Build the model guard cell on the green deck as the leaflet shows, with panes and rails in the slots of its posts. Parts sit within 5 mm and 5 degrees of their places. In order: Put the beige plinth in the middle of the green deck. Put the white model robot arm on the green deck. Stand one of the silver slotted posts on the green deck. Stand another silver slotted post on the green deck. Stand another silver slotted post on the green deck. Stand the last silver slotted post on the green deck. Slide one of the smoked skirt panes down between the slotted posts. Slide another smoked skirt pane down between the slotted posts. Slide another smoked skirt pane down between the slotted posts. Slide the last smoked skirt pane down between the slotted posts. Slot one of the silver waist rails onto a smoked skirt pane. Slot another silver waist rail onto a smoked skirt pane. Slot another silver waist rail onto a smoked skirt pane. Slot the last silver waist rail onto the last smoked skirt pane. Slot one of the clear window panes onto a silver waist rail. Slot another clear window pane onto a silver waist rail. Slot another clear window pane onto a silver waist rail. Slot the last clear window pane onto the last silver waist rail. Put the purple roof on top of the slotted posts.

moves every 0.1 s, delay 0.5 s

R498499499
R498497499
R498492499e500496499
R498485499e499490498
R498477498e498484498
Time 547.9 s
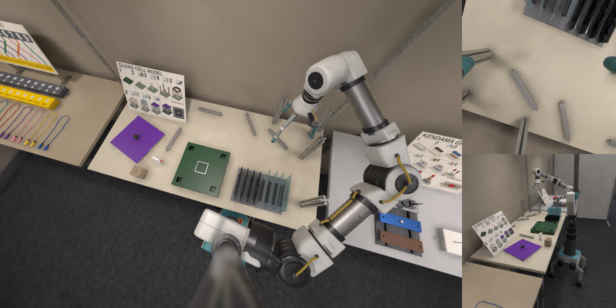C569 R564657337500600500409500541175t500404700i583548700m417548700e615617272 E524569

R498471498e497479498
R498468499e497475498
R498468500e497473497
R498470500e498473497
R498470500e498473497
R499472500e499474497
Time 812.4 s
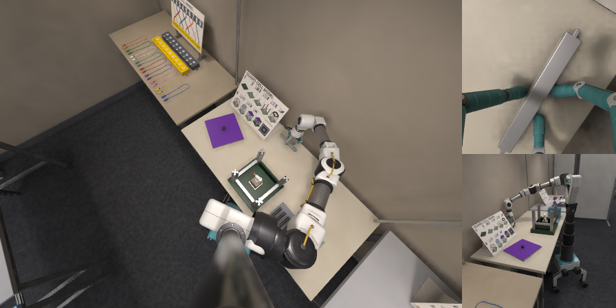C569 R609781379500600500581500558034t500478699i520512699m479512699e608676295 E524569

Rm504498500
Rm504497500
Rm504497500
Rm504497500
Rm505497500
hold
R498500499t500502499i499500500m502498499
Rt500511497i489494497m511493496
Rt500519494i479488493m520487491
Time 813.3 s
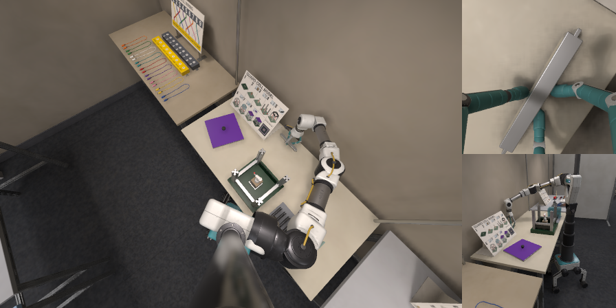C569 R610780379500600500581500558028t500478700i520511699m486509700e608676295 E524569

Rt500523492i475486490m526483488
Rt500523492i484487493m519482490
Rt500524492i490486495m512481493
Rt500523492i491486495m510480493
Ri491485495m509479493
Ri491484494m509478492
Rt500524492i492484494m508477492
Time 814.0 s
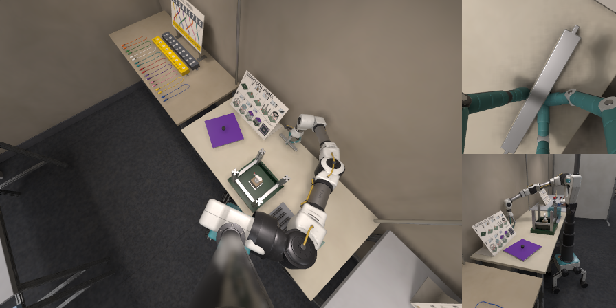C569 R609781379500600500581500558013t500481699i507508696m497509696e608676295 E524569

R499497499
R499491499i493484495m507477493
R499482499i494485495m506476493
R499468499
R498456499t500525491i495485496m504476493
R497444497
R495436495t500526491i496485496
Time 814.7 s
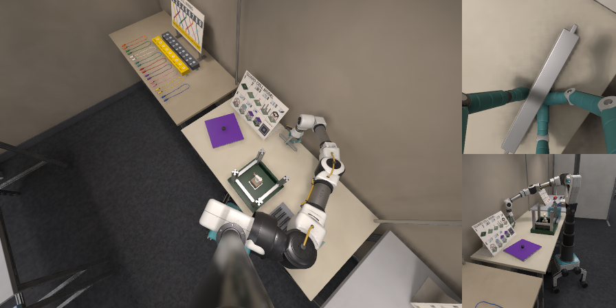C569 R609780379500600500581500558012t500480699i507507696m497507697e608676294 E524569

R491432490
R487432484499499501500i498484496m504478494e520461487
R482434477
R478438471
R473444465499498500500
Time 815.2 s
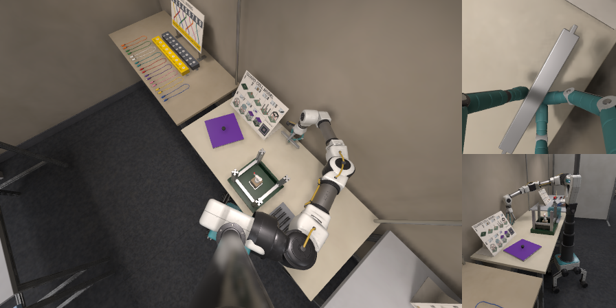C569 R609761378500600501581499558012t500479699i507506696m497506697e614666292 E524569

R469449460
R465455456499498500500
R463459452498498501500
R462463450
R461465449498498501500
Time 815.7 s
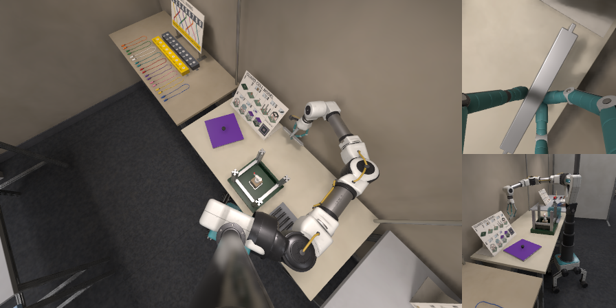C569 R603739370500600501581500559012t500479699i508506696m497506697e624651284 E524569

R461466449
R460466449499498501500e509483481
R460467449e508481481
R460468449498498501500e506482484
R460471448498498501500t500528490i498483496m503478495
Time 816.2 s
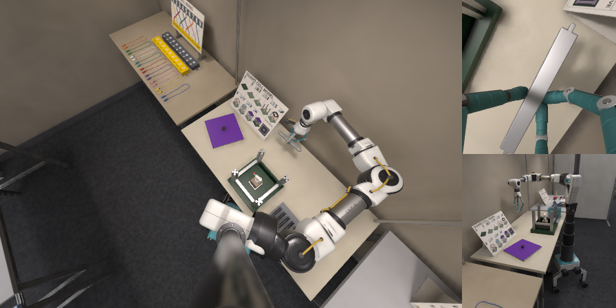C569 R587722350500600500579501562012t500479699i508506696m497506697e631643274 E524569

R460476448498498500500
R464489453499498500500
R469503460
R479514474
R488519486
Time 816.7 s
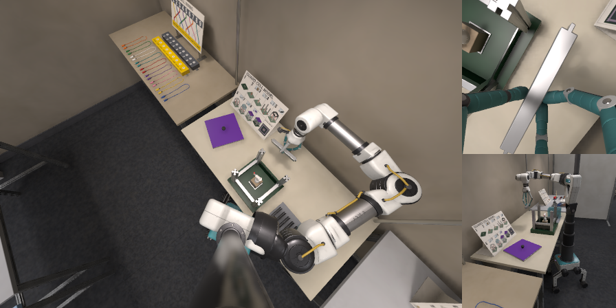C569 R573711332499600499577501563012t500479699i508505696m497506697e634635267 E524569

R495515494
R497508498499500501500
R498502499
hold
hold
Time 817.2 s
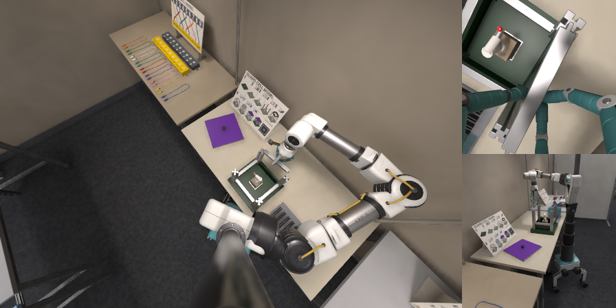C569 R563712317499600498576502565012t500479699i508505697m497506697e634635266 E524569

R499499499501502501500
R500499498501505501500m501479494
R500500497502507502500
R500500497502508503500
R500500497502508503500
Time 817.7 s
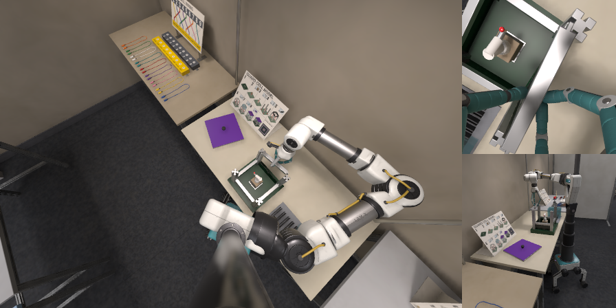C569 R563714317498600498576503565012t500479699i508505697m497506697e635636266 E524569

R500500497502507503500
hold
hold
hold
R498499500
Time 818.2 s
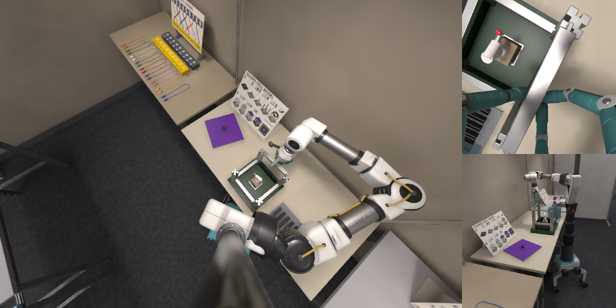C569 R563714316495600500581504558012t500479699i508505697m497506697e636638263 E524569

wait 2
R498500499502500501500
R498501499503499501500
R498502499
R498503499
R498504500
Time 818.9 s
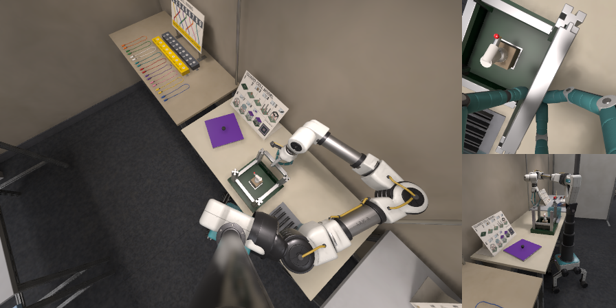C569 R563714316493600502584505555012t500479699i508505697m497506697e637638261 E524569

R499506500
R499506499e502502496
R499506499e503502495
R498504499e503500495
hold
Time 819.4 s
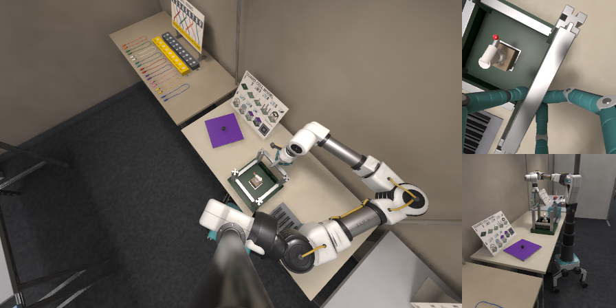C569 R563716316492600504583504556012t500479699i508505697m497506697e638639260 E524569

hold
hold
R498493499500500500500
R498488499
R499484500
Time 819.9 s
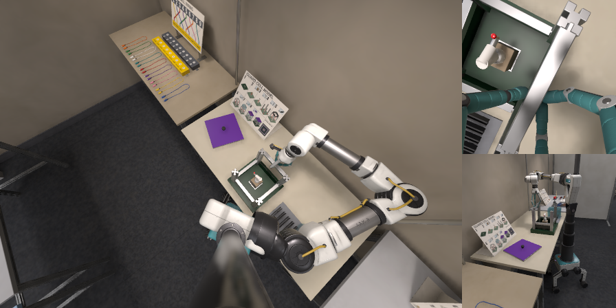C569 R563718316492600504583504556012t500479699i508505697m497506697e638640260 E524569

R499485500
R498489500
hold
R498497499
hold
hold
